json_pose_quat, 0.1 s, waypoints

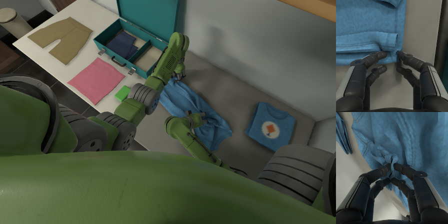R 342 -120 817, 48 -51 -71, -17 74 -65, 0, tips 18 -6 148, 18 9 147, -18 4 147, -18 -11 148. L 586 61 799, 1 0 -100, 60 80 0, 20, tips 18 18 147, 18 -18 147, -18 -19 147, -18 18 146. Base. Camera 87 10 1512, 34 7 -94, 20 -98 0
{"right": {"position": [0.342, -0.120, 0.817], "rotation": [0.207, -0.165, 0.910, -0.318], "gripper": 0.000, "thumb": [0.018, -0.006, 0.148], "index": [0.018, 0.009, 0.147], "middle": [-0.018, 0.004, 0.147], "ring": [-0.018, -0.011, 0.148]}, "left": {"position": [0.586, 0.061, 0.799], "rotation": [0.003, 0.315, 0.949, -0.001], "gripper": 0.020, "thumb": [0.018, 0.018, 0.147], "index": [0.018, -0.018, 0.147], "middle": [-0.018, -0.019, 0.147], "ring": [-0.018, 0.018, 0.146]}, "base": [0.000, 0.000, 0.000]}

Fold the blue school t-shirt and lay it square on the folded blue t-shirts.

{"right": {"position": [0.340, -0.118, 0.817], "rotation": [0.205, -0.164, 0.911, -0.318], "thumb": [0.018, 0.023, 0.130], "index": [0.018, -0.029, 0.122], "middle": [-0.018, -0.034, 0.120], "ring": [-0.018, 0.028, 0.122]}, "left": {"rotation": [-0.003, 0.315, 0.949, 0.000], "gripper": 0.021, "index": [0.018, -0.019, 0.147]}, "base": [0.000, 0.000, 0.001]}
